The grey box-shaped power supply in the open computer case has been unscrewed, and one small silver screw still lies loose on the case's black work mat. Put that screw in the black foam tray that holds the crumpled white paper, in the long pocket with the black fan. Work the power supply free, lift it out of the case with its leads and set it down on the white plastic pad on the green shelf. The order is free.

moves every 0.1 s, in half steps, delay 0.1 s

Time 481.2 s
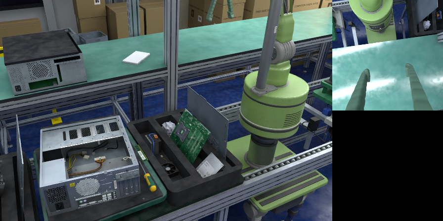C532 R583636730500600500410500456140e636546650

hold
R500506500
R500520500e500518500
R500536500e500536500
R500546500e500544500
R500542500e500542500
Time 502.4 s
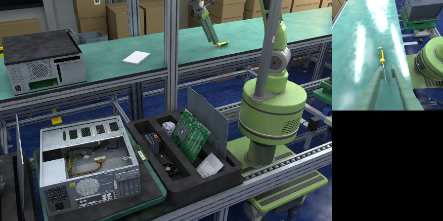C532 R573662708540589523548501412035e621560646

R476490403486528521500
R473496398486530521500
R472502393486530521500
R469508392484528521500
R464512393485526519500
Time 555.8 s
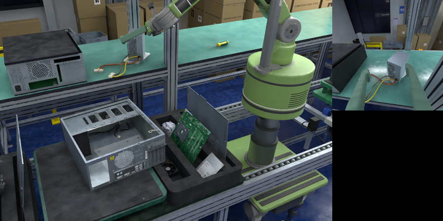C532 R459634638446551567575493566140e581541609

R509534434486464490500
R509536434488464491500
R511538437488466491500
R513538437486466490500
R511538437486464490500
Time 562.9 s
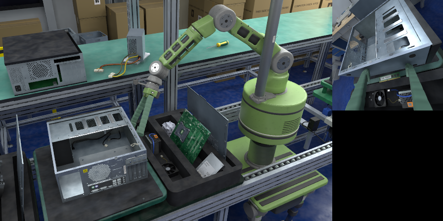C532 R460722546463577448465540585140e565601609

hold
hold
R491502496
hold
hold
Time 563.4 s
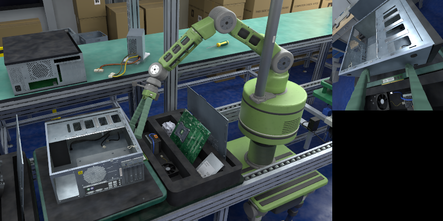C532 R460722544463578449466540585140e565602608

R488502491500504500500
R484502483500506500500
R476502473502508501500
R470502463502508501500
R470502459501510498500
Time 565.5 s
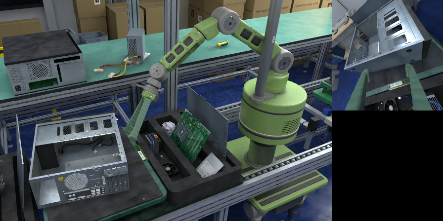C532 R460716539458576451472541587140e570595606

R568460578496488501500
R568460578496488501460
R568462580498488501460
R570462579499490504460
R570462579499490504460
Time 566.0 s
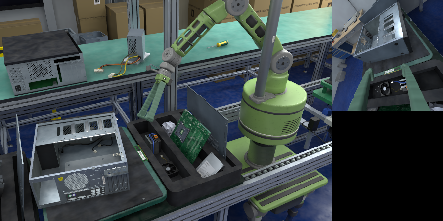C532 R478705560461573444462543582104e583579621

R570462579497490503460
R570464579497490503500
R570464579499492504500
R570462579499492504500
R568462578499492504500
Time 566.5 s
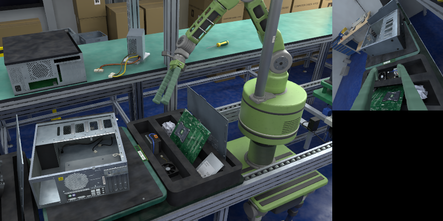C532 R496694582460569440454542578069e599568633

R568464580501492504500
R568464580500492506500
R570462581498492506500
R568462580498492506500
R565464581500494506500
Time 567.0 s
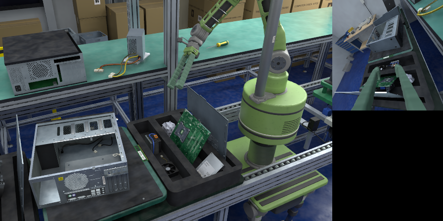C532 R514684604459565436447540575060e616561641

R565464581502494507500
R565464583502494507500
R564466585503494505500
R562466587503496505500
R562466587503496505500
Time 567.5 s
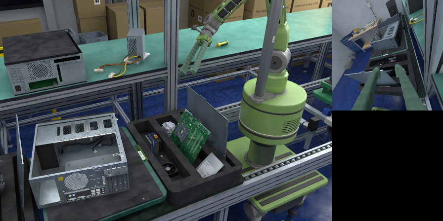C532 R531674626456562435441535573060e631558643

R562466587505496505500
R559468588505498505500
R559468590505498503500
R560470593508498502500
R561470591508498502500
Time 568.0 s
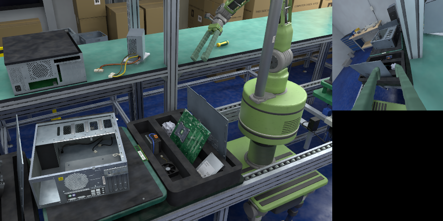C532 R547664650453562437438528574060e638557644

R559470588505500503500
R557472590506500502500
R557474590508500502500
R559474590508500502500
R559476590506500502500
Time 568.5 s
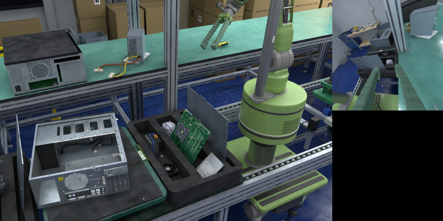C532 R563656674449563441438521576060e641557648

R559478590506502500500
R559480590508502500500
R561480589508502502500
R560484593508502502500
R558488594508500502500
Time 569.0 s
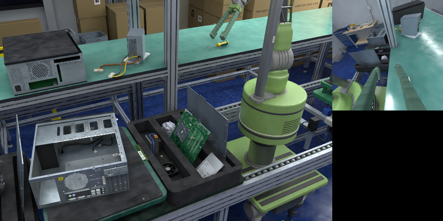C532 R578650698446565446439514578060e643559658

R558492594508500502500
R558500594508502502500
R558508594510502503500
R554514593510502503500
R549524588510502503500
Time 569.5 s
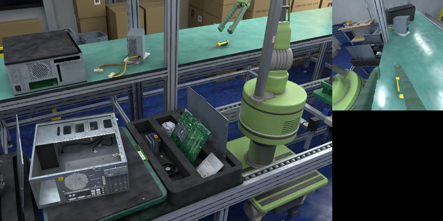C532 R593650724443567452440506580060e646564674

R545536580508502502500
R533544556506502502500
R520548534506502502500
R510538517
R503524505
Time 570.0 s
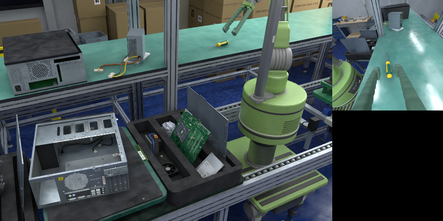C532 R602660739441568456441500581060e649570685

R500512500
hold
R500500500
hold
hold
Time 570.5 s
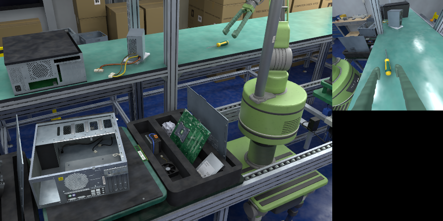C532 R602662740441568457441500581060e649570685

hold
R495508497500500500486
R486520490
R477534486499498502500
R472540482
R472542482498500501500
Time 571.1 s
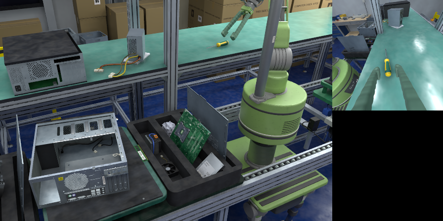C532 R598668737441568456440500580059e648571686

R476536483
R485528488
R491520494
R495510497
hold
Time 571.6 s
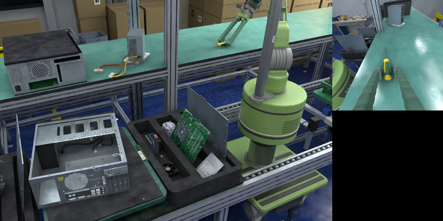C532 R594675734440567455440500580046e646571687

hold
R498502499500500500490
R498502499500500500490
R498502499500500500490
hold
R498502499500500500490
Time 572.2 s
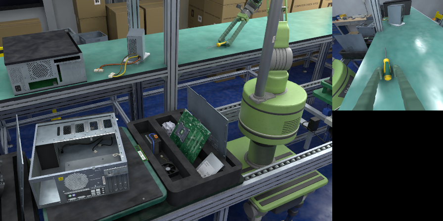C532 R594675734441567456440500580037e646571687

R498504499500500500463
hold
hold
hold
hold
hold
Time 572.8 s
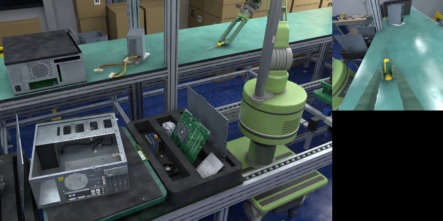C532 R594675734441567456440500580029e646571687

hold
hold
hold
R499496498
R499486496
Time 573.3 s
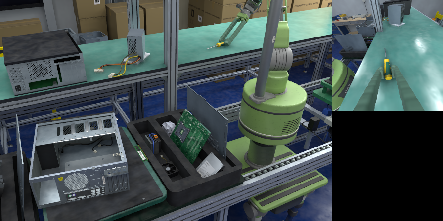C532 R594675734441567456440500580028e646571687

R497470495
R499460496
R499464496
R499476496
R499488498
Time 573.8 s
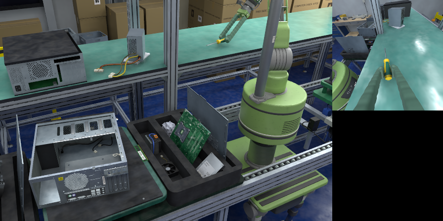C532 R593667733441568456440500580028e646569682

hold
hold
hold
R495496488496500501500
R489492472494500498500
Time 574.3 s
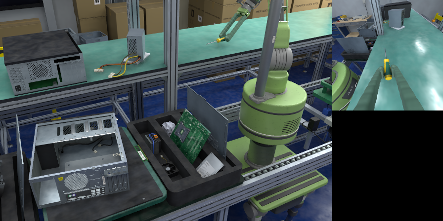C532 R593666731440567455440501580028e646568682

R477486446491498496500
R469482423487498493500
R462480409484498492500
R460478402482498491500
R456480401480498490500
